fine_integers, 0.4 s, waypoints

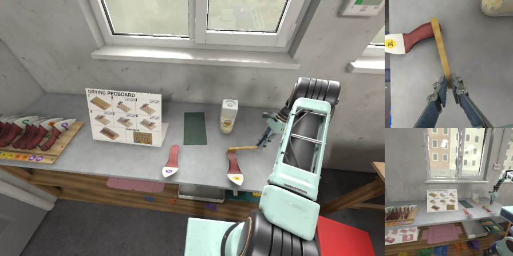R 531 -179 49, -24 32 -92, 97 13 -21, 12. Base. Head 6 49. Camera -2 143 761, 66 7 -75, 10 -99 0
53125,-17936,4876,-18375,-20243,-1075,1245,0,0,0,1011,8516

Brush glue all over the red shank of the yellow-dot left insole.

52974,-16519,4566,-18367,-20267,-1026,901,1,11,0,982,8502
